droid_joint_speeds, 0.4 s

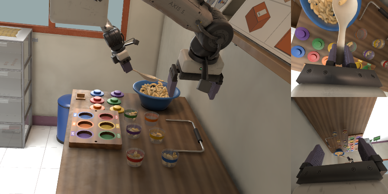R joints 46 113 -70 123 113 -60 -84, 255 -506 472, 2 31 -95, -100 7 0, 94. L joints 9 74 -70 128 -2 -53 96, 282 344 227, 50 0 -86, 15 -99 8, 18. Torso joints 629. Base. Camera -79 -1245 775, 26 88 -39, 96 -23 13

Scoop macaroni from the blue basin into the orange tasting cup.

[0.00, 0.00, 0.00, 0.00, 0.00, 0.00, 0.00, 0.00, 0.21, -0.20, -0.13, -0.08, 0.07, -0.71, -0.94, 1.00, 0.000, 0.000, 0.000, 0.000]
